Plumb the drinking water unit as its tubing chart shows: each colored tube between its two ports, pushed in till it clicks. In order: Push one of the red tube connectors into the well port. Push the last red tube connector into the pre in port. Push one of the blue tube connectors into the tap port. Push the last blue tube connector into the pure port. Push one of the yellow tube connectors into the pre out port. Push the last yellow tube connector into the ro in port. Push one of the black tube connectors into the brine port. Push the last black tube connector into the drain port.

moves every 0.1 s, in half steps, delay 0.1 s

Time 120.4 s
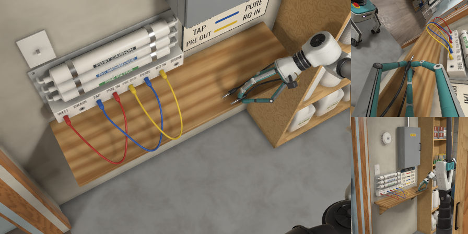C565 R553822415425561476444460573013t500486699i509506698m489507699e640739356

hold
R498496496
hold
hold
hold
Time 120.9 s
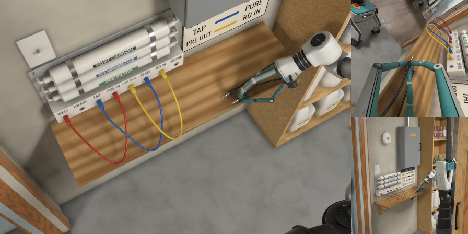C565 R553822415425561476444460573013t500486699i509505698m489507699e640739356

hold
R497496497500504500500
R492494497497508499500
R485492496494516501500t500507498i499499500m505493498
R476488495490524502500
R470486496486534504500
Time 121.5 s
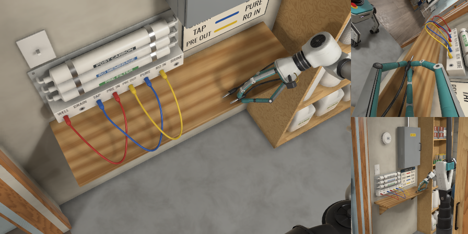C565 R552821415424561478447461576013t500486699i509505698m489507699e641739356

R463484496485540505500
R459482496484544503500
R457482497484546503500
R456482495482548504500
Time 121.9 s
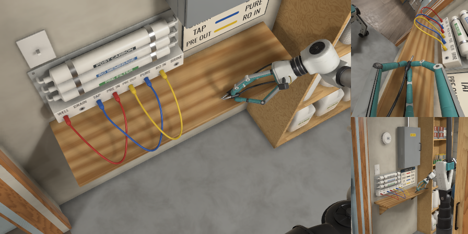C565 R546819416419558489464467588013t500486699i509506699m488507699e645737352

R456482495482548504500
R456480495483546505500
R456480495483546505500
R456480495483546505500
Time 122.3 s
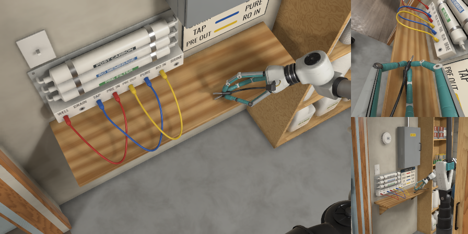C565 R539817417418556505489476597013t500486699i509506699m488507699e649735349

R456480495482546504500
R455480496482546504500
R453480497482546504500e498488505
R453480497485546505500e492482512
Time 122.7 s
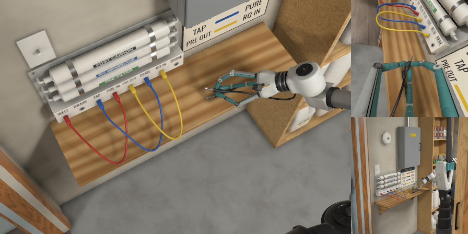C565 R532814417420556520515487598013t500486699i509506699m488507699e650733348

R453478497485546505500e489482516
R454482494484546503500e486490517
R454480494481548502500e481506517
R453480497482548504500e476516519
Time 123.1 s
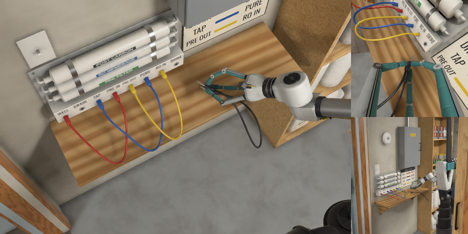C565 R525811418425556535540497592013t500486699i509506699m488507699e648731351

R452480495481546502500e473528518
R453480497484546503500e469540518
R453482497484546503500e463544521
R453482499484546503500m507493497e457552521
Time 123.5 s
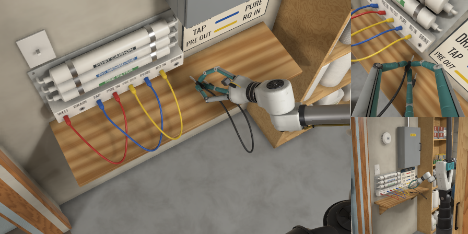C565 R518809419435559547562507578013t500486699i509506699m488507699e644734354

R453482499484544503500e451556522
R459486501486538502500e453558517
R468490501490530502500e458558508
R478494501492520501500e472548501
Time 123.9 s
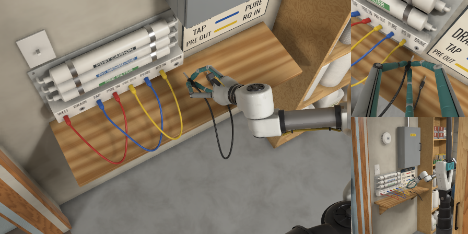C565 R511807420446563556579514560013t500486699i509506699m488507699e636743358

R487496501e483534497
hold
hold
hold
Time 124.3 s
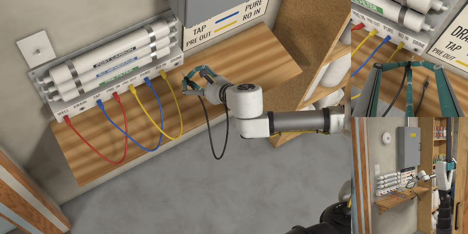C565 R509806421451565558583517552013t500486699i509506699m488507699e632750358

hold
hold
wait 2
R496496502
R493496505
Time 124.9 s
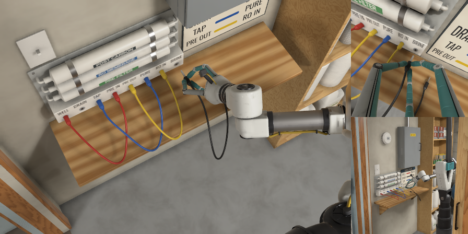C565 R509806421451565558584517552013t500486699i509506699m488507699e632750358

R491494509
R491494510499498498500e495504502
R491492510e495506502
R491494510e495506502
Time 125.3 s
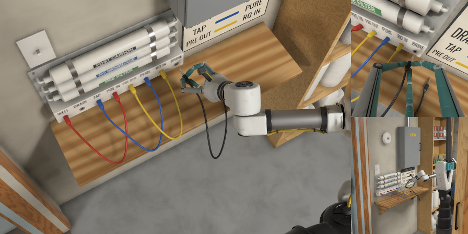C565 R507806423451565557583517553013t500486699i509506699m488507699e631750358

R491494510e495504502
R492492512498498501500e495500502
R491492510e494504501
R491496510e494506501
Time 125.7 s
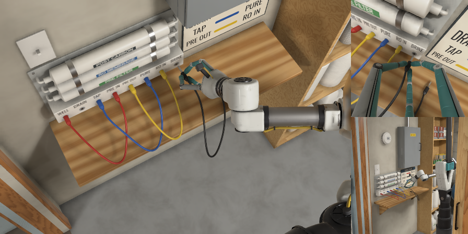C565 R506805425450566556583517553013t500486699i509506699m488507699e629751359

R493502510e493512499
R492506508499500498500e492516497
R494506507e491520495
R494504507e493520494
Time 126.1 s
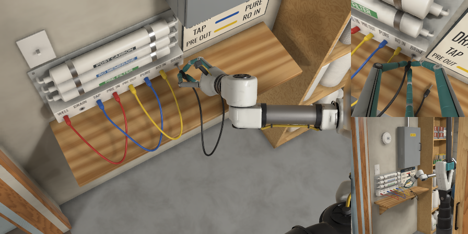C565 R505806427450566556583517553013t500486699i509506699m488507699e628753359

R493500510e493518494
R493496510e493518494
R493496510e491516495
R493496510m507494497e492516497
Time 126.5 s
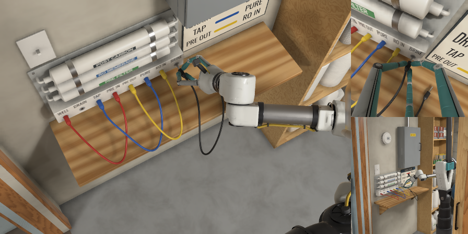C565 R504806428450566556583517553013t500486699i509506699m488507699e626756358

R493498510e492516497
R492498508e492514497
Ri498497499m508493496
R499498498t499508497i496496498m510492495
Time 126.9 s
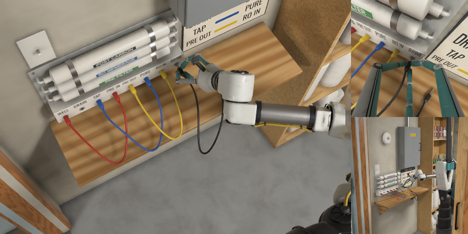C565 R503806430450567555583517553013t500486699i509506699m488507699e624759358

R500498496
Ri497497499
hold
Ri496498499
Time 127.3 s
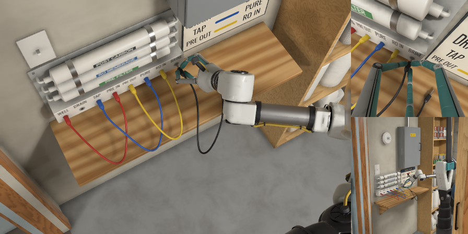C565 R503806430450567556583517553012t500486699i510505698m490508698e624760357

hold
Rm508492496
R500498496503500501500t500503499i499499500m503496499
R502498495506500504500t500499500i501500500m499500500
R502500490514504507500t500499500e511536471
R503502488523506512500t500498500i502501500m499501500e513564450
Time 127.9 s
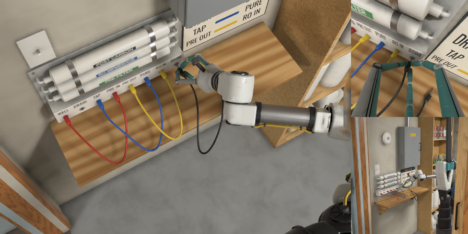C565 R503806429450566556583517553014t500486699i510505699m489508699e625760357

R504506481531508517500t500498500i503501500m499501500e511588427
R508508474535510520500i502501500e511602407
R512510468538510521500m499500499e507610388
R513512466540510522500e497616370
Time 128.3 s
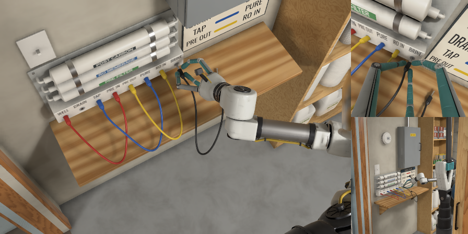C565 R504806428448553567583516553019t500483699i512506699m487510699e626772347

R513512470540510522500e480620356
R509512476540512522500i502501500m499500500e460620345
R508512483531510517500i502502500m499500501e449602361
R506512489523508512500i500501501m497500501e451576390
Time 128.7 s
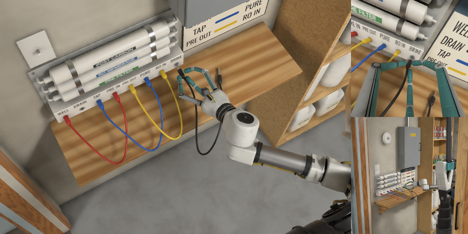C565 R505807425446531578584516552019t500483699i513507699m487509698e624790327

Rt500504500i497499501m503497501e463548427
R499502498508502503500m503497501
R498498501t500504500i496498500e479518472
Rt500504500i496498500m504497500e480514480
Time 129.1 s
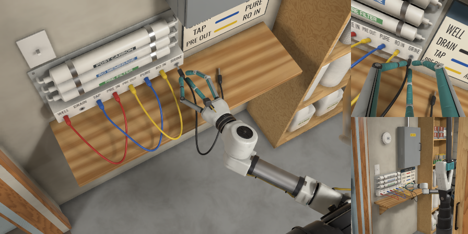C565 R506808424447521582585515550015t500486699i512507700m488507699e618800313

R496498502t500500501i499499499m502499499
R496498502t500505498i492495497m509495497e483512486
R495496504t500507497i491495496m510494496e482510488
R495496504e482510488
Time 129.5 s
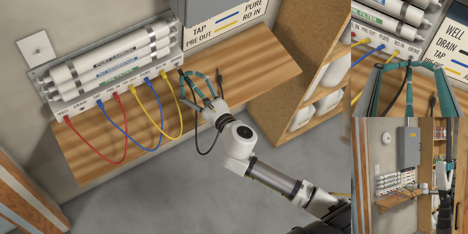C565 R506808424447520583585515551008t500488699i508504698m490506699e615802310

R495494509i497498499e482508493
R492494512e479508496
R489494516t500505499e476508500
R487494519e473508503
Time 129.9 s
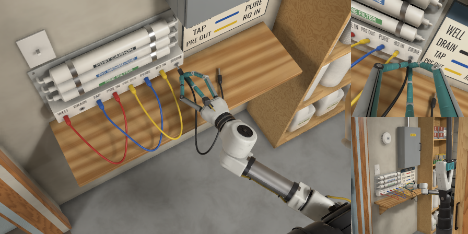C565 R506807425447520583585515551003t500490698i503502697m492506699e612804308

R486494524e470508507
R485498524e469508505
R484502523t500506498i497499499m506492497e469508505
R486502517t500506498i495498498m506492497e472508501
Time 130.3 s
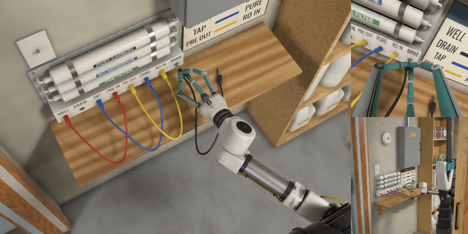C565 R504806428447519583585515551001t500491698i503501697m496507698e608805308

R488504516t500507498i494498498m506491497e474508501
R489504514t500508497i492497497m507490496e476506500
Rt500509497i491496496m508489495e482506499
R493506505t500510497i489496496m509489495
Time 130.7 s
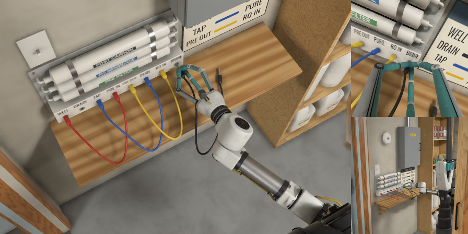C565 R503806430447519583585515551000t500491698i503500697m498507697e604806308

Rt500511497i488495496m510488495
Rt500512496i487494495m511487494
Rt500513496i486494494m512486494
Rt500515495i484493493m513486493
Rt500496502i504505503m492498503
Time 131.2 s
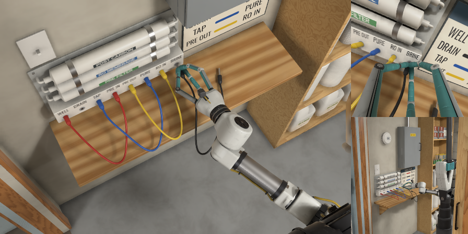C565 R502806431447519583585515551000t500492698i503499696m501507697e603807308

R498504501i506506503m491499503
R500500496500500500500t500498501i504505502m493499502e498502490
R503498492t500499500i503504501m494499501e495504483
R503498488t500499499i502501499m494499500e493506479
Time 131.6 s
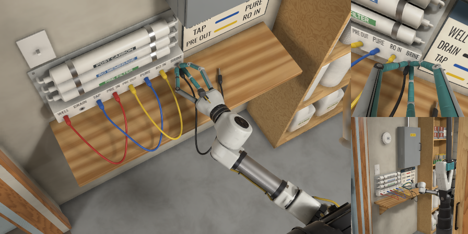C565 R503806431447519583585515551007t500488700i508504699m497508699e602807307

R502500486t500498499i503501499m494499500e496506480
R504500485t500498500i503502500m495499500e501504482
R507500482t500493500i506504501m490500500
R508500479499500498500i505504501m490500500
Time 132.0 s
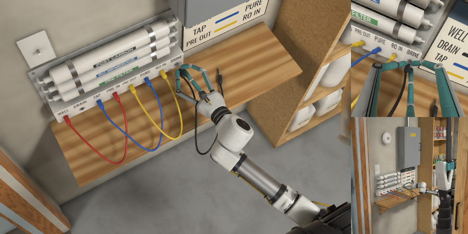C565 R503807429447519583585515551014t500485699i511505699m491510699e601808304

R511500475t500497500m491500500
R512498477i502502500m497500500
R511498480m501500500
R508498483
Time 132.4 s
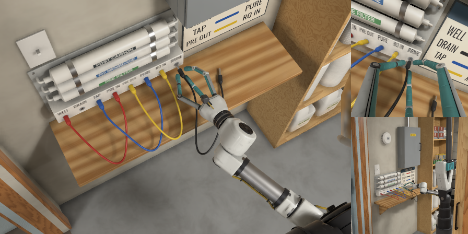C565 R505807426447520583585515551026t500481699i516509699m481510699e603808301

R505498487
hold
hold
hold
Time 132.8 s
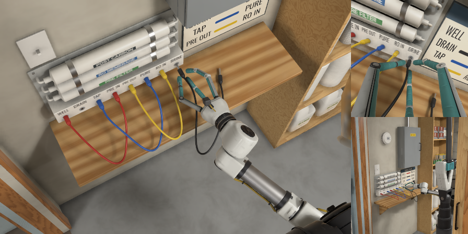C565 R506807424447520583585514551026t500481699i516509699m483509699e604808299

hold
R499502494
R500506491t500505498i493496498m506497498
R500508489t500501500i499500500m501500500
R500508489t500503499i496498499m504498499
Rt500508498i491494497m509495497
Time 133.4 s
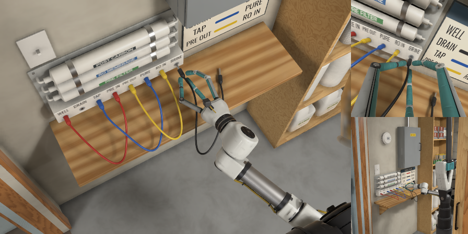C565 R506808424447520583585514551018t500484698i512507698m486508698e604808298

R498502496t500502501i498498501m502499501
R498498501t500501502i500500502m500500502
R496498502t500500502i500501502m499500502
R496496502t500504501i498499501m502499501
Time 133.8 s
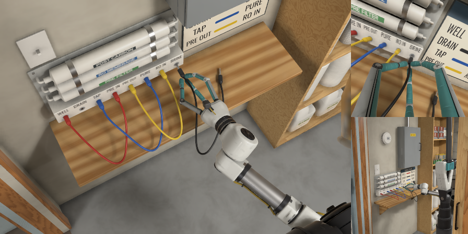C565 R506809423447520583585514551013t500486699i510505699m489507699e604809297

R496496502t500504500m503498500
R497492503t500507497i491495496m509495497
R498490505t500508497i490494496m509495497
R496488511
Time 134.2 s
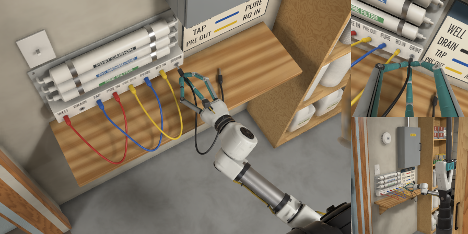C565 R506809424447520583585515551007t500490699i508505699m491505699e603809298

R493488514
R490490517
R487494521e493496525
R487496521e491498524
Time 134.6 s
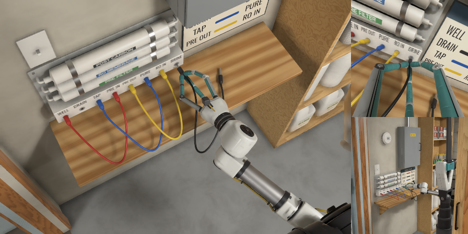C565 R505807425447520583585514551005t500491699i507505699m492504699e603808300

R487498521e491498524
R485498524e487498525
R482498528e485498526
R485496524e486498524
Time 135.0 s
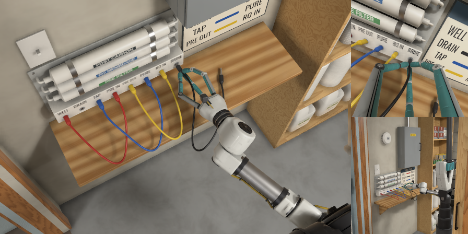C565 R504807428447520583585514551005t500491699i506505699m492505699e602808302

R488498518e488498518
R490498517e491498515
Re493498514
hold
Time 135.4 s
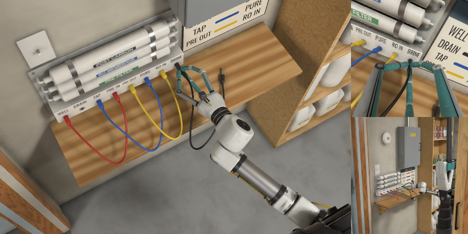C565 R503807429447520583585514551005t500491699i506505698m492505699e601808304

Rt500508498i491493497m509495497
Rt500509497i490492496m511494496
Rt500510497i488491496m512493496
Rt500511497i487491495m513492495
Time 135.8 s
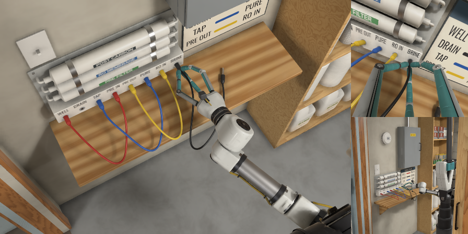C565 R503807429447520583585514551005t500491699i506505698m492505699e601808304

R493498510t500509497i490492496m511494496
R498498501t500501499i499497499m503499498
R502496495t500493501i508503501m494503501
R505492491t500490501i510504501m492505501
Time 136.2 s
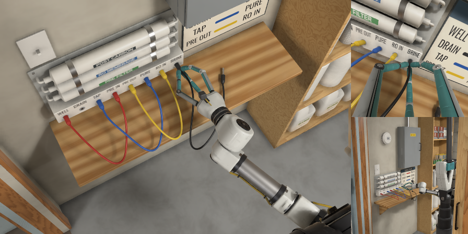C565 R503807429447520583585514551005t500491698i506505698m492505699e601808304

R507484486t500490501i511505501m491505501
R512474482t500496501i505503501m496503501
R521464482498502496500i501501500m499501500e538486512
R533458485498506490500t500501500e552478527
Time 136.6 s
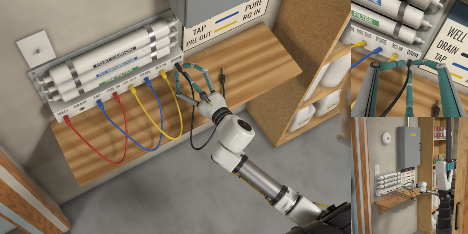C565 R504805428447520583585515551027t500480699i517510699m483510700e603808303

R552458490494508481500e565470539
R571466493492512471500e571464547
R587474499488514464500e573458551
R597482501487516460500e569454552
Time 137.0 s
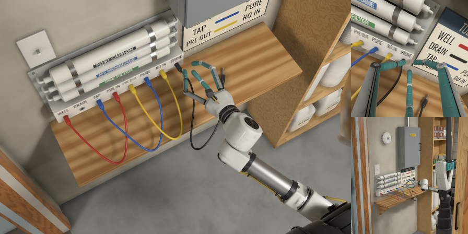C565 R512800427453527584588508547026t500481700i517510699m483510699e612804308

R595494502486516458500e557458549
R586506501485518456500e540464546
R568526500485518456500
R547546501485518456500
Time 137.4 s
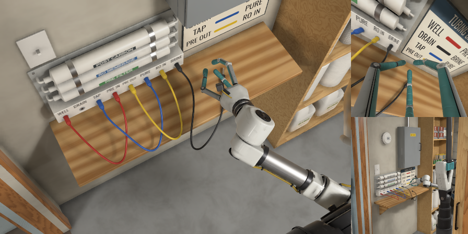C565 R528800427468542585592491539026t500481700i516510699m483510699e621797316

R526568499485518456500
R510580502488518457500e449512527
R499582503488516464500
R495572504491512469500
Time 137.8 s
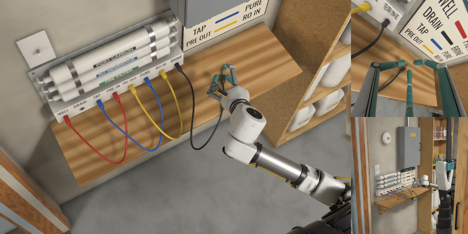C565 R536811428488554583591472531026t500481700i516510699m483510699e617797320

R495554504493508479500
R497534503
R499518503498502495500
hold
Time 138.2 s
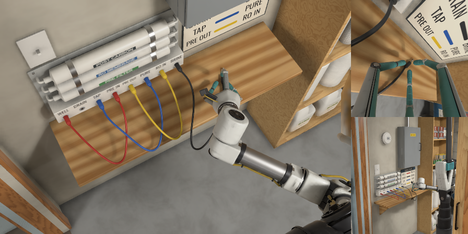C565 R536821429501558581587460528026t500481700i516510699m483510699e610799322

hold
hold
hold
R501498502500502500500
R504502509500504500500
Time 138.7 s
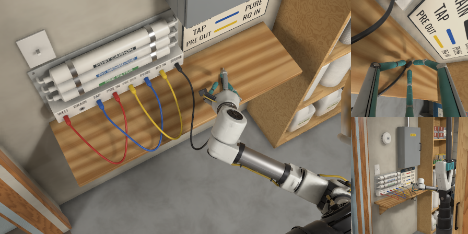C565 R536822429501559581587460528026t500481700i517510699m483510699e609799323

R506508519500508500500
R509512525500510500500
R506516524500510500500
R506518519e491498510
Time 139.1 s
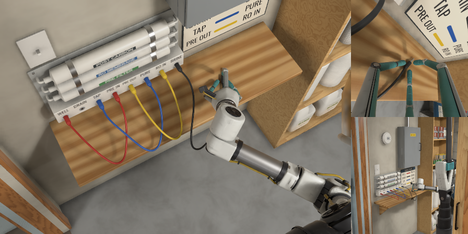C565 R538824432505559581588460524026t500481700i516510699m483510699e607800323

R503516512
R503510507
R499506503
Rt500503500i498499500m502498500
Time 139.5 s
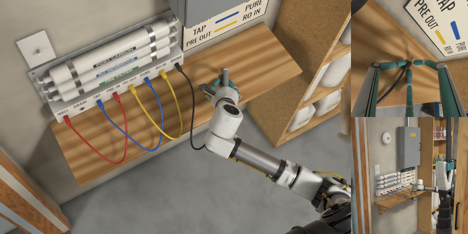C565 R538827435506559581589460522026t500481699i516510699m483510699e606800324

R499504498t500504500i494496500m504497500
R499504498t500504500i497498500
R501504497t500504500i496497500m504497500
R501504497t500499500i500499500m500499500
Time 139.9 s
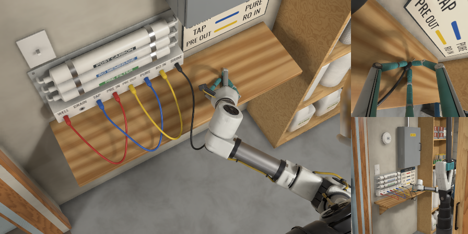C565 R538827435506559581589460522017t500486699i512507699m487508700e606800324

Rt500503499i495497498m505496498
Rt500504498i493496497m507494496
Rt500505499m507494497
hold
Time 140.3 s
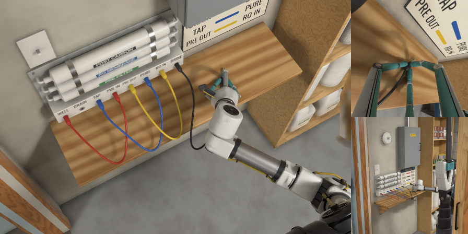C565 R538828435506559581589460522011t500487698i508504697m489508699e606800324

R501498497i498499500
R501494497m506494498
R501486497
R499476498
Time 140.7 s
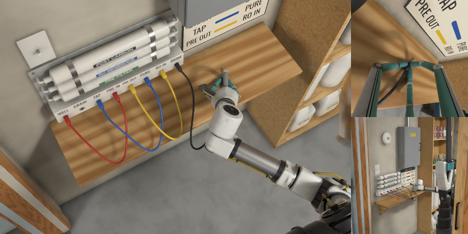C565 R538828435506559581589460522011t500487699i508504698m489508699e606800324

R499468498t500503499i500501500m503495499
R499466498
R499472498
R499478498i500499500m504495498
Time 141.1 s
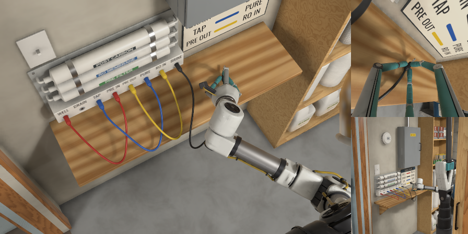C565 R538823435506559581589460522012t500487699i508505698m488508700e606799325

hold
hold
hold
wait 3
R499486498e508494508
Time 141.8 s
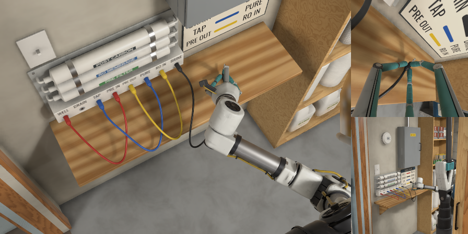C565 R538822435506559581589460522012t500487699i508504698m488507699e605799325

R501474497501498502500
R501450497499496503500
R501432497500492504500
R498412495498490505500e517480523
